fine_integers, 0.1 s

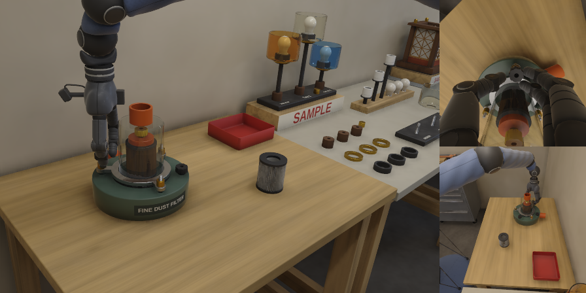R 963 16 896, -1 0 -100, 51 -86 0, 30, tips 0 -25 176, 15 30 179, -15 25 178. Camera 387 713 1345, 35 -83 -43, -91 -42 7
96265,1608,89585,-30290,-8334,131,2952,0,-2470,17632,1517,2962,17905,-1517,2502,17787

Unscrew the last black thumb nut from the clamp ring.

97090,1671,89631,-30260,-8352,110,2814,0,-2619,17637,1517,2551,17812,-1517,2515,17782
